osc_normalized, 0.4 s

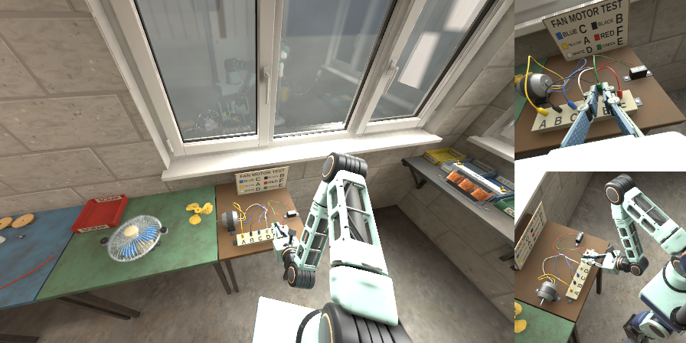R 421 144 840, 81 33 -48, 39 -92 2, 12. Base. Camera 1 151 1582, 72 14 -68, 19 -98 0

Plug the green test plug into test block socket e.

[-0.022, -0.018, -0.062, 0.031, -0.082, 0.001, 1.00, 0.000, 0.000, 0.000]
